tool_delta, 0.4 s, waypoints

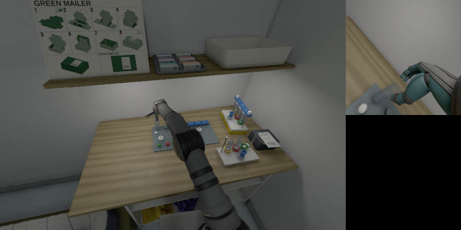R -110 577 674, -3 99 12, -27 -12 96, 43, tips 12 11 105, 18 67 105, 4 68 105. Base. Camera 710, 0 64 77, 100 0 0

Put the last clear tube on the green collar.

R501493533500500500499t500500500i500500500m500500500 B500500500
